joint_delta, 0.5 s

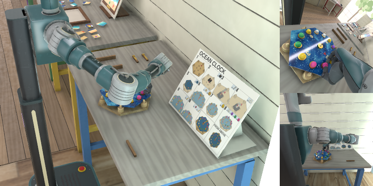R joints 60 63 -75 106 110 -71 -78, 412 -171 50, 1 0 -100, -36 93 0, 5, tips 17 32 107, 18 59 108, 7 45 62, -10 42 56, -22 42 51. Torso joints 733. Base. Camera -152 -1587 1049, 30 78 -55, 93 -36 0

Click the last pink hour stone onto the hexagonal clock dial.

R496496499495496503496495t501508495i502490494m500500500r500500500l500500500 B500500500
